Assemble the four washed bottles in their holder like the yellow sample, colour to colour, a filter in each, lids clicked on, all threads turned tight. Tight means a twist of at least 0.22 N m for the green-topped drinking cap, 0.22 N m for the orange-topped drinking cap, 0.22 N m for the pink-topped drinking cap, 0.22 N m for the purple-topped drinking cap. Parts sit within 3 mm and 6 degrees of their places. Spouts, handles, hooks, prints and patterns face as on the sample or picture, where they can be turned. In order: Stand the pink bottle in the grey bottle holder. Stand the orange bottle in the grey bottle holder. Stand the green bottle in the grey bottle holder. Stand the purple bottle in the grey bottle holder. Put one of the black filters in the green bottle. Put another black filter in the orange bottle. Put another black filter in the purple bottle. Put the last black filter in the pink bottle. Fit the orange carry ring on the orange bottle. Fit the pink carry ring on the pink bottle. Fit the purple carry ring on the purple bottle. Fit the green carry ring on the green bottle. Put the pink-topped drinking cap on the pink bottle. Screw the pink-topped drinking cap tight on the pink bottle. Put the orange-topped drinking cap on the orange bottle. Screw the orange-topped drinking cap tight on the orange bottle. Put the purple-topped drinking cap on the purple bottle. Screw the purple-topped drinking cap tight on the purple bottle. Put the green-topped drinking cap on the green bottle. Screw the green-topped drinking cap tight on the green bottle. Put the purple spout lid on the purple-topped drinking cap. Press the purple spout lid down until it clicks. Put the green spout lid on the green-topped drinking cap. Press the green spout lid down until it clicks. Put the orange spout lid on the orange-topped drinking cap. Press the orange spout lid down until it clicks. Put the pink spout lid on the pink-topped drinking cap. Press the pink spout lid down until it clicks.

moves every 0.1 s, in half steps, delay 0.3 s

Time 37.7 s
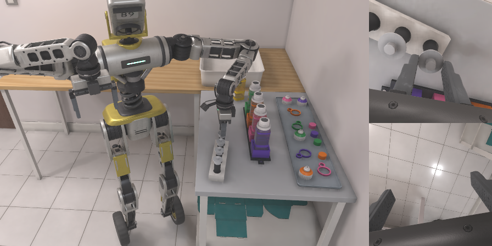C535 R427636458500600500591500542110e357594467 L536701514500600500499500600026e567636579

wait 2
L500472500
L502444504
L509428514500496500500
L518424529500492500500
L532428549500490500500
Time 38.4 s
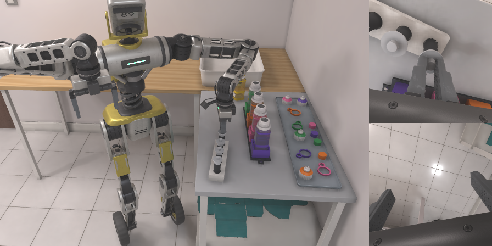C535 R427636458500600500591500542110e357594467 L536695515500600500499500600013e567634580

L542436566502486499500
L549442576502484499500
L552446577500484500500
L551450580500484500500
L551454580500482500500e449486579
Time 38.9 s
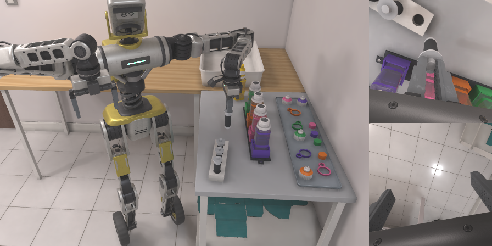C535 R427636458500600500591500542110e357594467 L545676529500600500488500599013e562626599

L554456581502482499500e449496570
L554458581502484499500
L553460583500482500500
L555464584500482500500e444476551
L555468584502482499500e443452543
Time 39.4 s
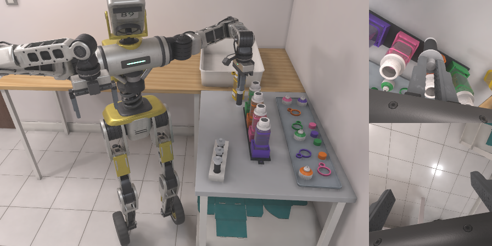C535 R427636458500600500591500542110e357594467 L560663551500600500472500596013e548622621

L555470584502482499500e443442534
L555474584500482500500e454460524
L555480583500482500500
L546490569502486499500
L533498551502490499500
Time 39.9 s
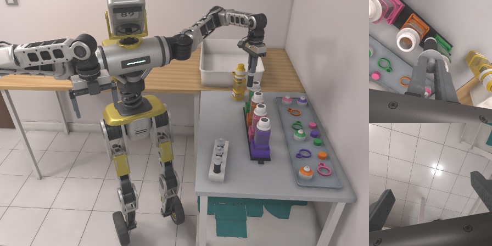C535 R427636458500600500591500542110e357594467 L575654574500600499456500590013e533612632

L516500525
hold
L500500500
hold
L500502500
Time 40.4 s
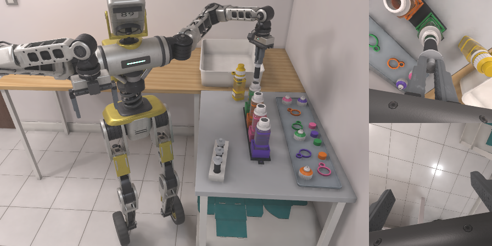C535 R427636458500600500591500542110e357594467 L582653586500600500449500586013e530611634

L499510498
L501522497
L501542497
L499560498
L500578500
L500586500e498518505
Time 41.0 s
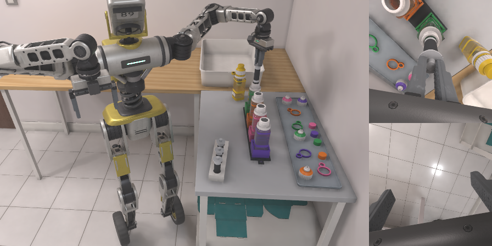C535 R427636458500600500591500542110e357594467 L582658586500600500449500586013e529612634

L500572500e503516501
L500548500e501510502
L500524500
hold
L500502500
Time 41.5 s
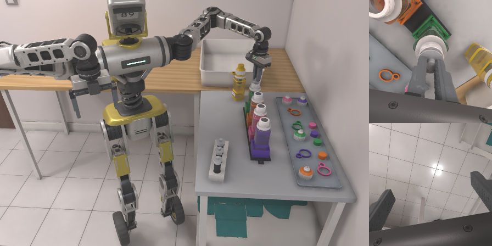C535 R427636458500600500591500542110e357594467 L582677586500600500449500586013e530615635

hold
L500502500500500500522
hold
hold
hold
hold
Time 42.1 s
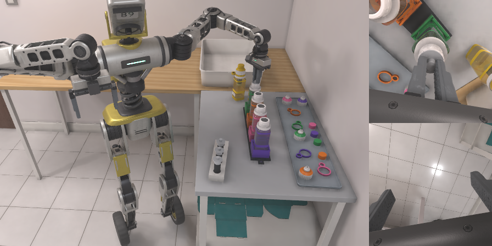C535 R427636458500600500591500542110e357594467 L582678586500600500449500586033e530616635

hold
L500474500
L497450495
L481458469
L466480441
L453500420
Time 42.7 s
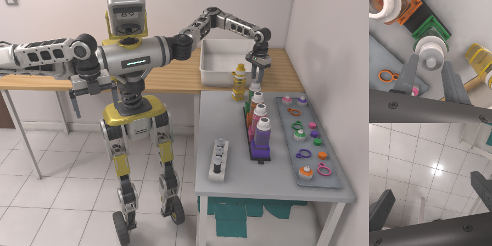C535 R427636458500600500591500542110e357594467 L582673585500600500449500586035e529615635

L448514409e543512473
L446522404
L444526405
L445528407
L447528406
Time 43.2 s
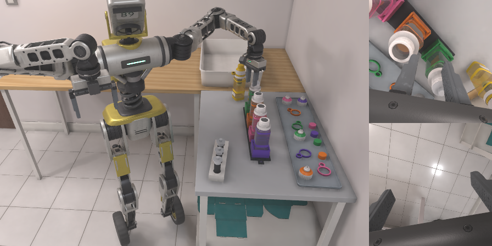C535 R427636458500600500591500542110e357594467 L570673564500600500449500586035e539616629

L447528406
L448530408
L446532408
L446532408
L447530406
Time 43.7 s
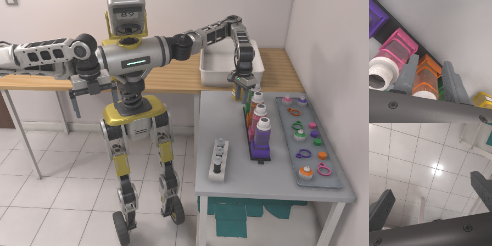C535 R427636458500600500591500542110e357594467 L555681538500600501449500586035e556621610

L448532408
L448532409e519542385
L450530413e509536392
L459524427
L467520449
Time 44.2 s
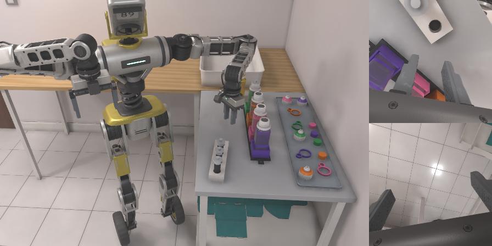C535 R427636458500600500591500542110e357594467 L540690513500600501449499586035e567635580

L483512473
hold
hold
hold
hold
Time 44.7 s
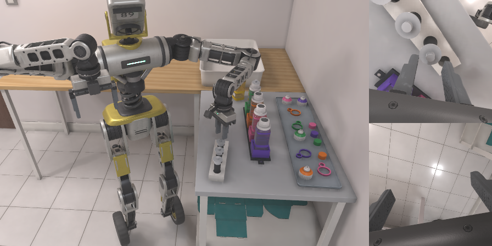C535 R427636458500600500591500542110e357594467 L533694501500600500449500586035e566640565

L500514500
L501528502
L501530502
L501524502
L498514501
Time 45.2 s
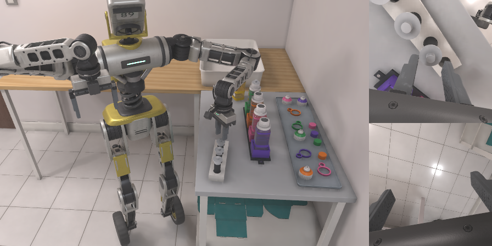C535 R427636458500600500591500542110e357594467 L533697501500600500449500586035e566641565

hold
hold
L500500500500500500473
hold
hold
hold
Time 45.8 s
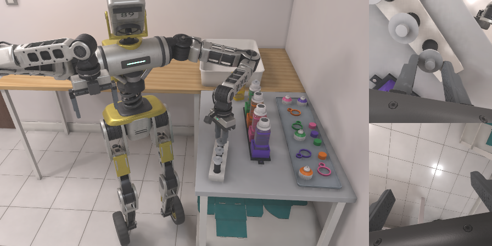C535 R427636458500600500591500542110e357594467 L533700501500600500449500586035e566642565

hold
hold
L500472500
L503442501
L510424513
L523420529
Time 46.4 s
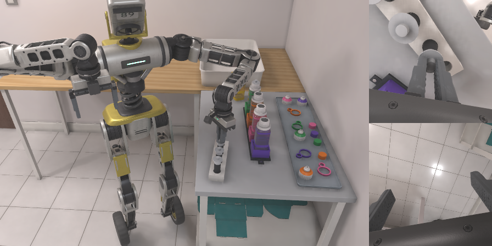C535 R427636458500600500591500542110e357594467 L533698501500600500449500586013e566641565

L538422548
L551430562
L555436569
L558442572
L560446576
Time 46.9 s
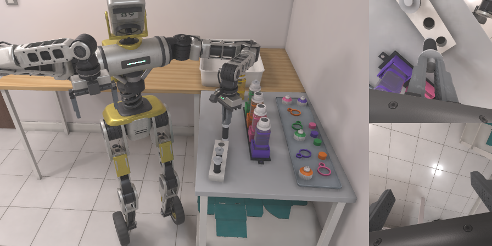C535 R427636458500600500591500542110e357594467 L541678511500600500449500586013e567632578

L560448576
L563452577
L563454577
L564458578
L564464580e466494558
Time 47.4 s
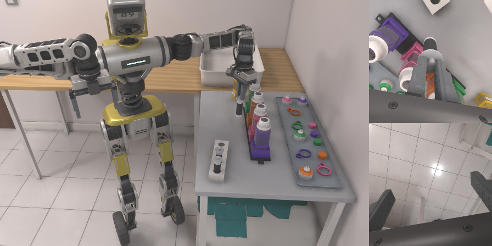C535 R427636458500600500591500542110e357594467 L558663531500600500449500586013e561625602

L565470582e463490553
L564478578e462474547
L552488564e466464536
L540494547e471464527
L521498526e483478515
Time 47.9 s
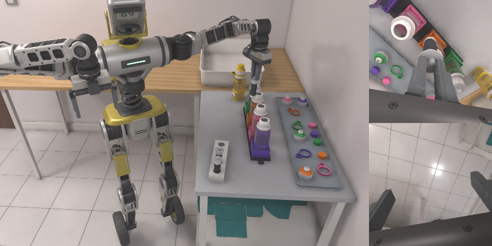C535 R427636458500600500591500542110e357594467 L575653553499600500449500586013e551620618

Le494492505
hold
hold
L500518500
L500540500
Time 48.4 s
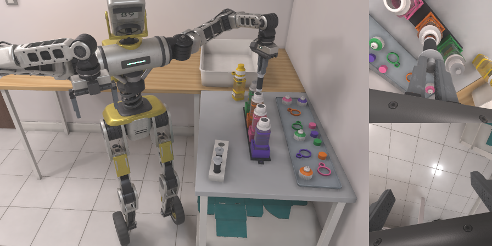C535 R427636458500600500591500542110e357594467 L580653560500600500449500586013e546615621

L500560500
L499574498
L499578498
L500570500
L500554500
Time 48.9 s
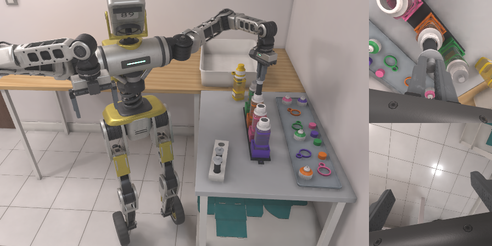C535 R427636458500600500591500542110e357594467 L580665560500600500449500586013e545614622

L500536500
L500518500
hold
hold
hold
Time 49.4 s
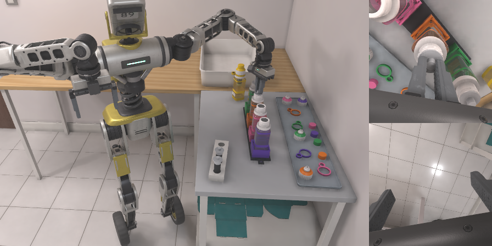C535 R427636458500600500591500542110e357594467 L580678560500600500449500586013e545614622

L500502500500500500522
hold
hold
hold
hold
hold
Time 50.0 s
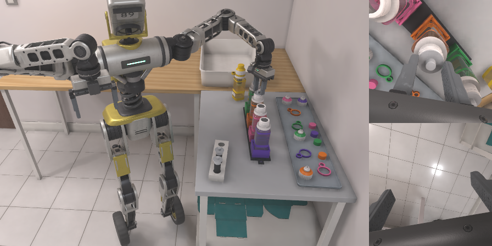C535 R427636458500600500591500542110e357594467 L580678560500600500449500586035e545614622

L500482500
L500466500
L500462500e499506503
L500468500
L500482500
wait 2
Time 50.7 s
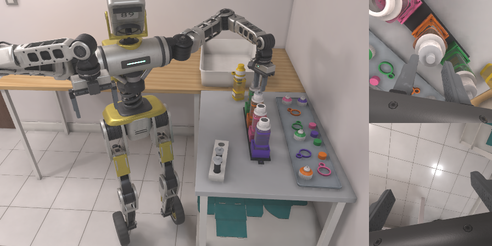C535 R427636458500600500591500542110e357594467 L580671560500600500449500586035e545615623

hold
B500500497
B500500486
B500500471
L499500498 B500500457
R497500499 L498500496 B500500445
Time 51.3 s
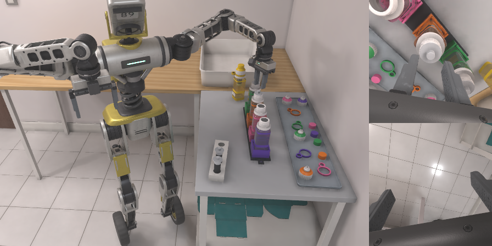C535 R427636459500600500591500541110e355594469 L580670559500600500450500586035e546615621

B500500437
R498500501 B500500431
B500500429
B500500430
B500500435
